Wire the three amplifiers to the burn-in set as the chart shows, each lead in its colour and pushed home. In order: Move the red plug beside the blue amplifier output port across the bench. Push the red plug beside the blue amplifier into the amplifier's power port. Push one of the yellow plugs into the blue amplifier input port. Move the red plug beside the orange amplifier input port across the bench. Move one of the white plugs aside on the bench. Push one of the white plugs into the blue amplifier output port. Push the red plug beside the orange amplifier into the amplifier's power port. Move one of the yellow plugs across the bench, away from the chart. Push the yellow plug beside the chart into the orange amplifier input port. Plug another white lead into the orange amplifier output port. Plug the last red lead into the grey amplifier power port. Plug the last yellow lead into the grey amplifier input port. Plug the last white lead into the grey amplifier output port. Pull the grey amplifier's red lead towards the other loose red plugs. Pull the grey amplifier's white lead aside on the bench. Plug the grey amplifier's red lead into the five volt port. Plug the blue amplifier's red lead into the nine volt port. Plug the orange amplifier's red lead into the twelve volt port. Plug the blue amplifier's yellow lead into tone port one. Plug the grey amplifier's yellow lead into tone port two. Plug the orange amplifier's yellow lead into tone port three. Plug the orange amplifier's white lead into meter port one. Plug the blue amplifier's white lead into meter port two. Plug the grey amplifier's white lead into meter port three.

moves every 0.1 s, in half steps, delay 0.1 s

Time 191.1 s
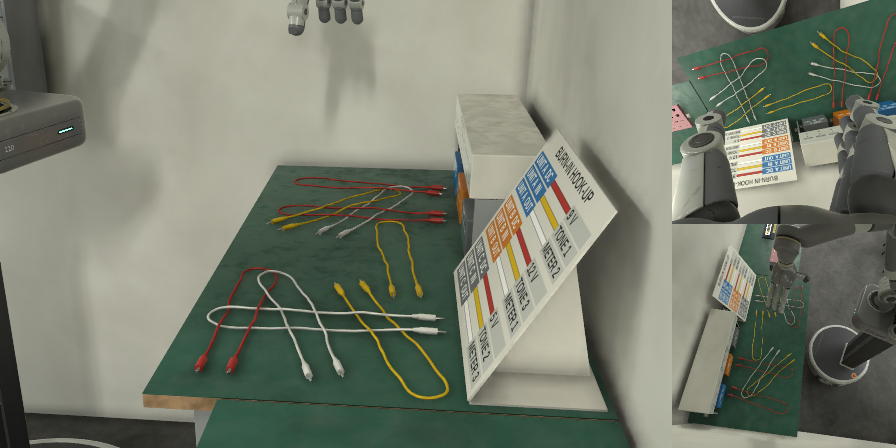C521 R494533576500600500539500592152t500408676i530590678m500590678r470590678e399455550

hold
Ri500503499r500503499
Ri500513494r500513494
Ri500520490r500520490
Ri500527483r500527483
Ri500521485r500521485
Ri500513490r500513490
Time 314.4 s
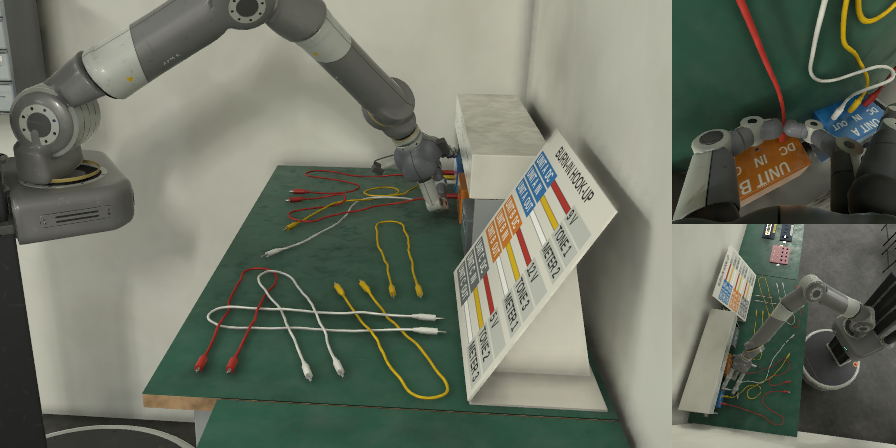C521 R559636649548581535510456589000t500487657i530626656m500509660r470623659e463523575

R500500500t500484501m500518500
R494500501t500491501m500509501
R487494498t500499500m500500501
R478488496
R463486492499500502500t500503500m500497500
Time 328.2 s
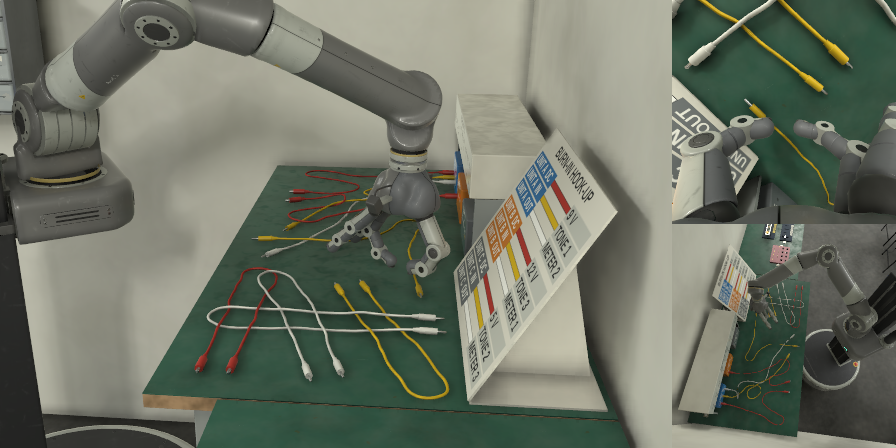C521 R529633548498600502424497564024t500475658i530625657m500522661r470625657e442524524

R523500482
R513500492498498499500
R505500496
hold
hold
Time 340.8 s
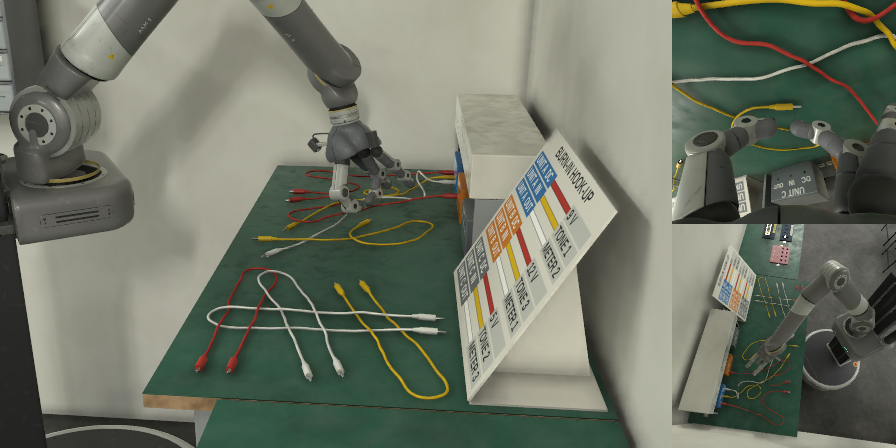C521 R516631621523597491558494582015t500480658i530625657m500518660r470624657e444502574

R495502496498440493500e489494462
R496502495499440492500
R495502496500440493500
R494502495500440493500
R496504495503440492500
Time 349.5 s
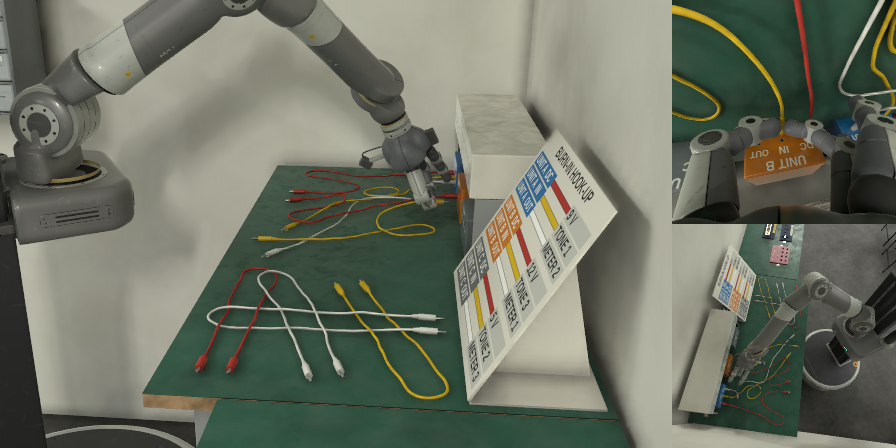C521 R552634640544589513512480597002t500484659i530593677m500510661r470593677e459518576

hold
R504500501
R507498500
R508498499
R508498499
R510498500
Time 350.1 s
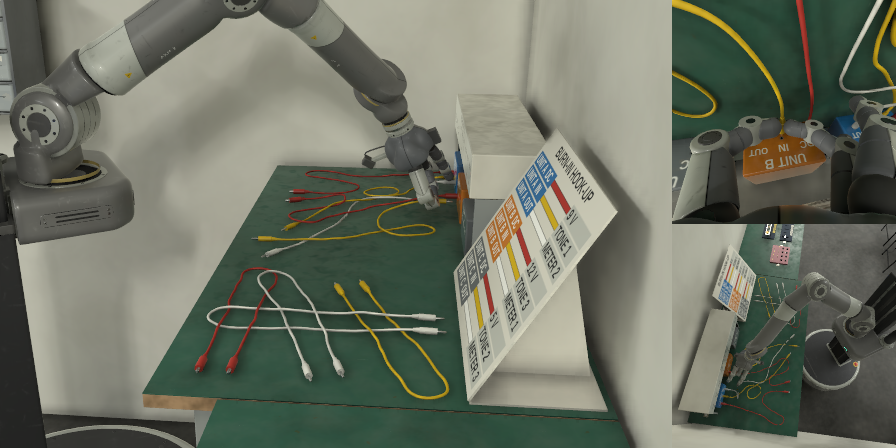C521 R554633640544589513512480597002t500484659i530593676m500510661r470594676e460519576

R510498500
R507500500
R506502499
R506502499
R506502499
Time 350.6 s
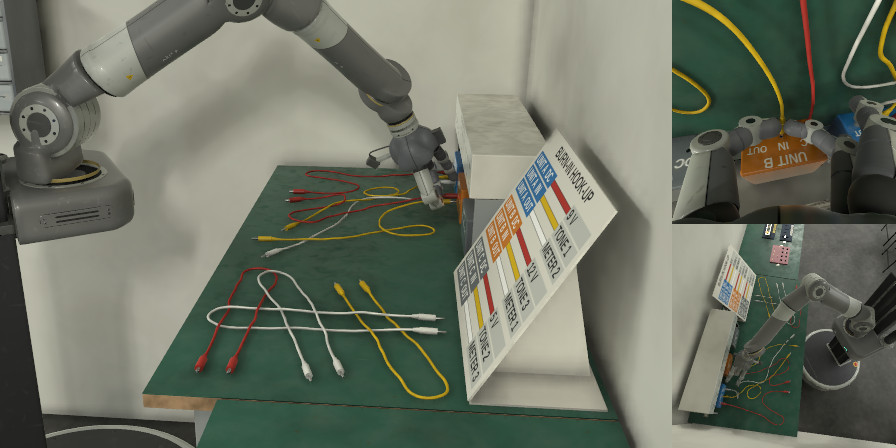C521 R556634640544589513512480597002t500484659i530593676m500510661r470594676e461520576

R506500499
R506500499
R506500499
R507500500
R510498500t500510494i500501500m500485491r500501500
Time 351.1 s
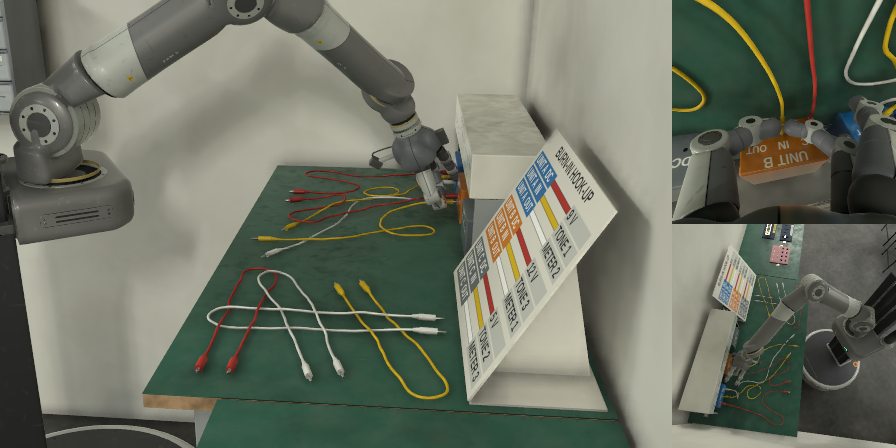C521 R557634639544589513512480597002t500485658i530593676m500510661r470594676e462521576

R511498498t500511493m500483489
Rt500513492m500480487
Rt500514491m500478485
Rt500516490m500476483
Rt500517488m500473480
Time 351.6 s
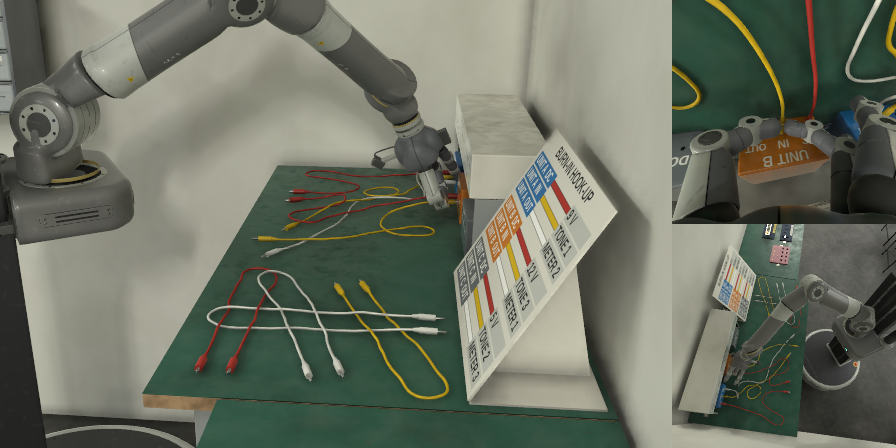C521 R558634639544589513512480597002t500485658i530595676m500510661r470595676e462522576

hold
hold
R501498498t500509494m500485491
R498500499502500501500t500501500m500499500
R497502500506500499500t500498500m500501500
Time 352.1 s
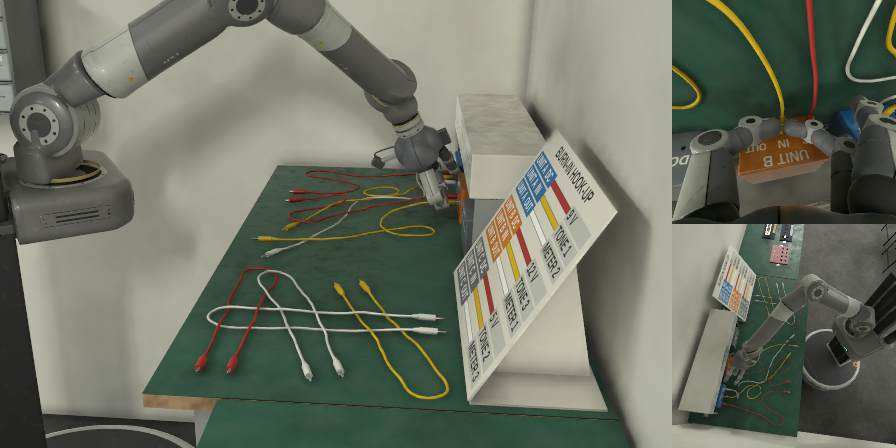C521 R558634639544589513512479597002t500484659i530595676m500510661r470595676e462522576

R497506500511500498500t500497500m500503500
R494508501520498497500t500495500m500505500
R493512500525498496500t500494500i500509496m500508500r500509496
R496510499522498497500i500519490r500517491
R497506500516498499500t500499499i500522486m500504499r500517490
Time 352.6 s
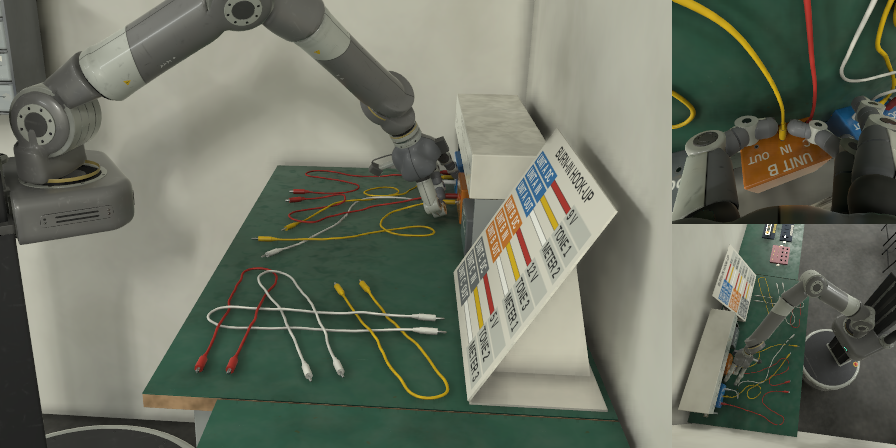C521 R557636640546585527511464593013t500479659i530600674m500516661r470600674e462523569

R497504500508500499500t500501499i500518487r500516489
R500502500503500500500i500512491r500514490
Ri500507494r500511492
Ri500504497r500506495
hold
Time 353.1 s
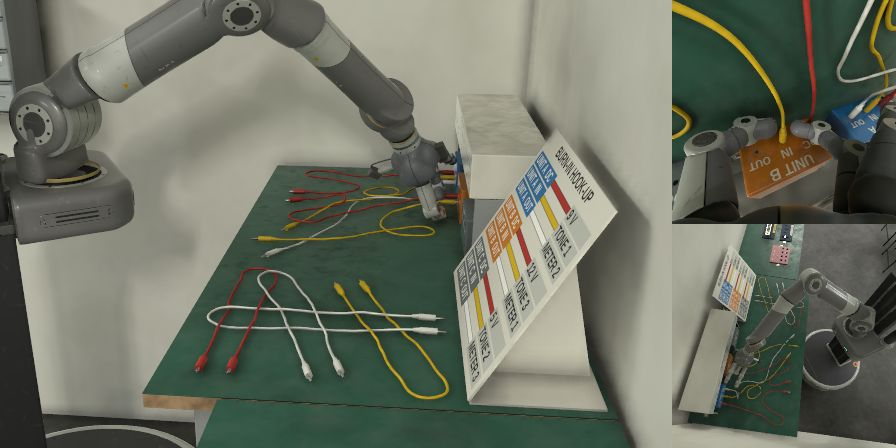C521 R557636640546583532510460591016t500479658i530623659m500518660r470624658e462524565

Rr500502498
Rt500504500m500496500r500502498
Rt500505500m500495500
Rm500495500
Rt500504500m500495500
Rt500503500m500495500r500503497
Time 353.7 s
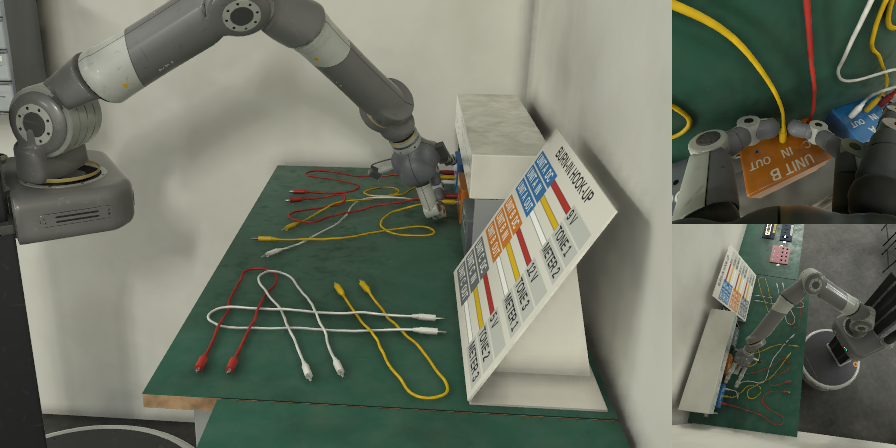C521 R557636640546583532510460591008t500483658i530625657m500514660r470622660e462524565

Rt500503500m500495500
Rt500502498m500495497
Rt500509494i500496503m500484490r500499500
Rt500515490i500493506m500476483r500496503
Rt500516490i500493506m500475482r500494505
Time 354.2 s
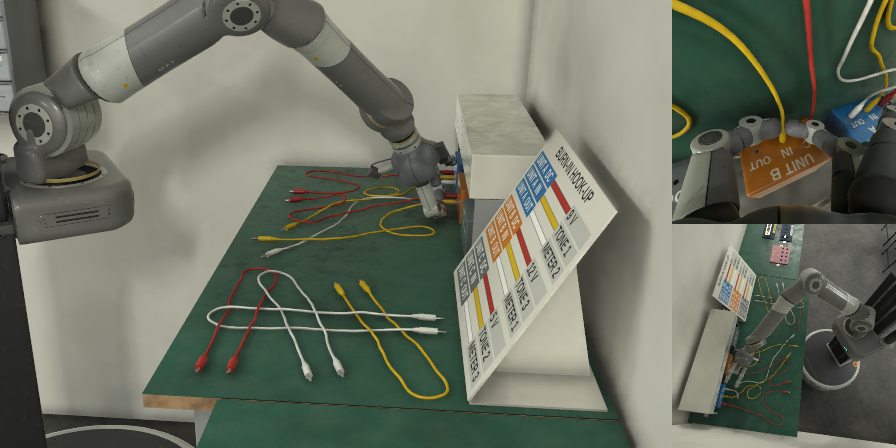C521 R557636640546583532510460591002t500486657i530623658m500510660r470620661e462524565

Ri500492506m500475483r500495504
R501498498t500515491i500492506r500496503
R506498499i500492506
R510496497i500492505r500497502
R514496495i500492505
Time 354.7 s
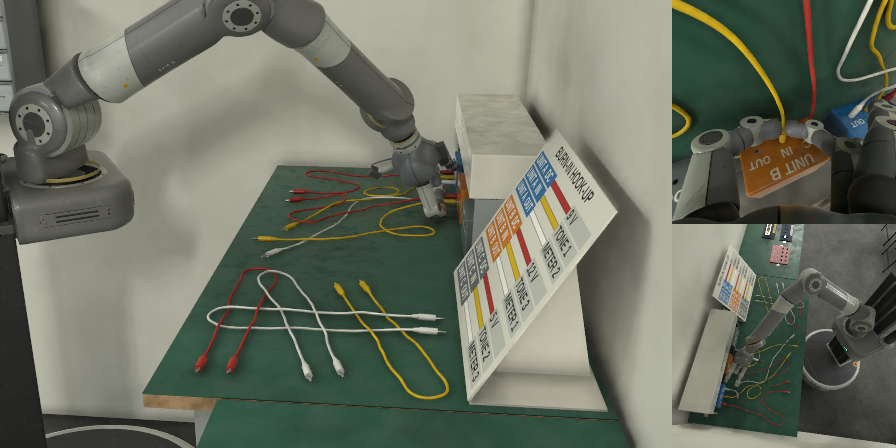C521 R557636640546583532510459591000t500487656i530612667m500510659r470610669e463525564

R516498495
R521500496i500494503r500499501
R524498495
R522498494i500496502
R516498495i500496502
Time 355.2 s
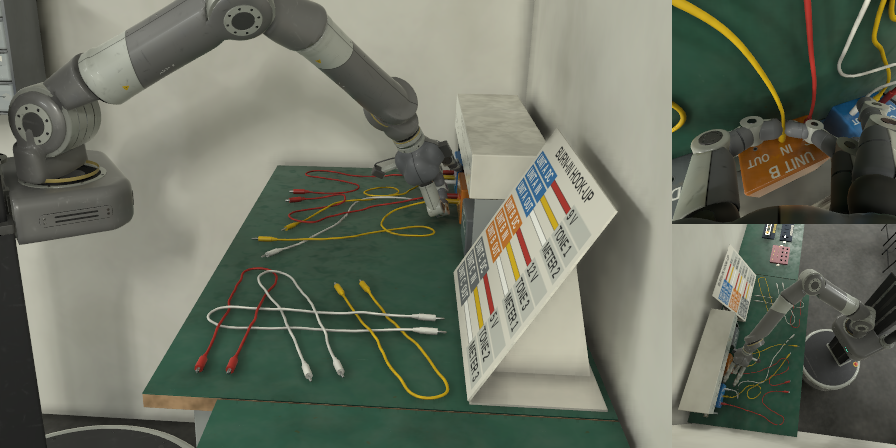C521 R559636640546583532510460591000t500487656i530601674m500510659r470608670e463526564

hold
R508498496
R501500498i500497501
R501500498
hold
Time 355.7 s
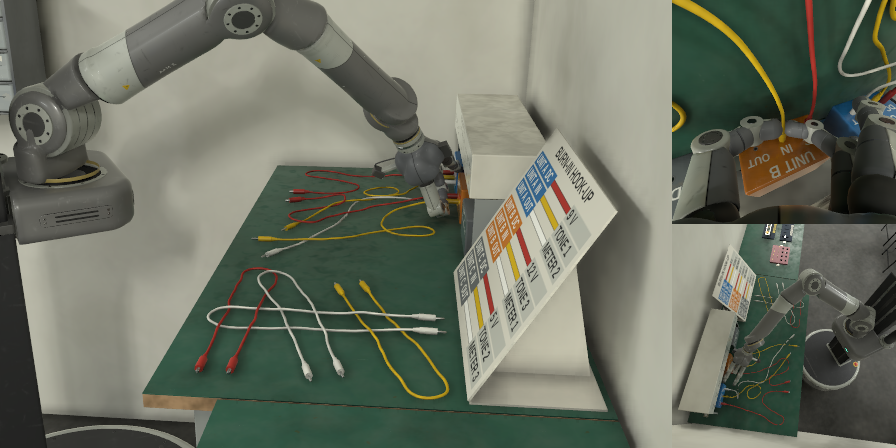C521 R559636640546583532510459591000t500487656i530597676m500510659r470606671e463525564

hold
R501500498t500513493i500502499m500478486r500504497
R500500497t500505497i500514493m500490494r500510493
Rt500495501i500524486m500505500r500517487
R498498499t500491502i500521486m500510501
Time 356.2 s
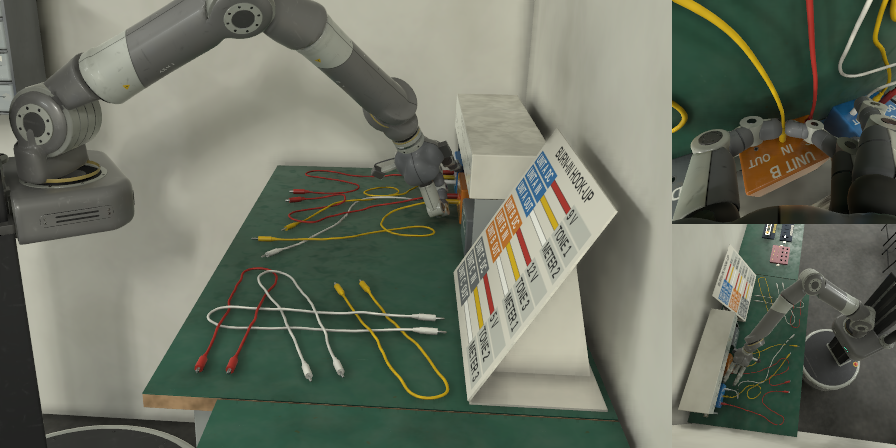C521 R559636640546583532510460591001t500486657i530604672m500510659r470611668e463525564

R488494499t500491502i500516487m500511501e493492492
R475488496t500494501i500505496r500505496
R462484491500502500500t500498500i500507494m500502500
R452482484499504502500
R452484457496512502500i500505496r500502498
